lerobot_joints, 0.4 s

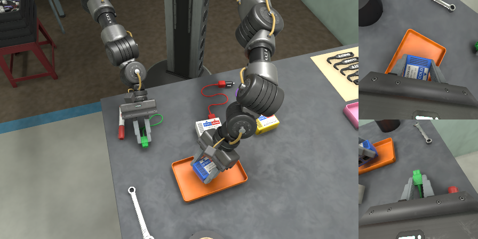R joints 79 -19 -107 39 -24 -17 -72, 720 213 24, 65 47 -60, 59 -81 0, 21. L joints 81 31 -65 25 -68 -1 46, 754 422 42, 43 -26 -86, -52 -86 0, 55. Torso joints 652. Camera 1057 488 764, -51 -23 -83, -41 91 0
{"right_j1.pos": 79.3, "right_j2.pos": -18.8, "right_j3.pos": -107.4, "right_j4.pos": 39.2, "right_j5.pos": -23.7, "right_j6.pos": -16.6, "right_j7.pos": -71.7, "right_grip.pos": 19, "left_j1.pos": 80.8, "left_j2.pos": 31.5, "left_j3.pos": -64.9, "left_j4.pos": 24.6, "left_j5.pos": -68.4, "left_j6.pos": -1.0, "left_j7.pos": 46.0, "left_grip.pos": 50, "t1.pos": 651.9}

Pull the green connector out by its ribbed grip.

{"right_j1.pos": 78.3, "right_j2.pos": -19.4, "right_j3.pos": -107.8, "right_j4.pos": 37.5, "right_j5.pos": -23.3, "right_j6.pos": -16.0, "right_j7.pos": -72.1, "right_grip.pos": 0, "left_j1.pos": 79.7, "left_j2.pos": 30.8, "left_j3.pos": -65.5, "left_j4.pos": 23.2, "left_j5.pos": -66.8, "left_j6.pos": -0.6, "left_j7.pos": 45.1, "left_grip.pos": 41, "t1.pos": 651.9}
